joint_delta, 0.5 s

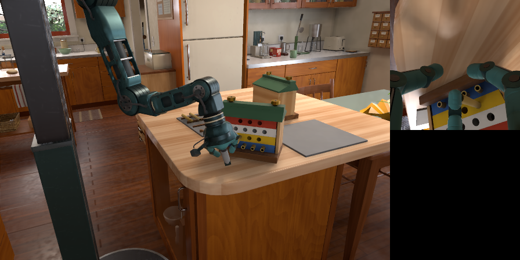R joints 53 12 98 -2 -91 -119, 377 -268 970, 40 35 -85, 21 86 46, 36, tips 0 -26 152, 23 13 152, -23 13 153. Torso joints 834. Base. Camera -23 -971 1377, 36 86 -37, 92 -40 -3

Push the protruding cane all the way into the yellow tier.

R450501507483489546499t500499500i500500500m500500500
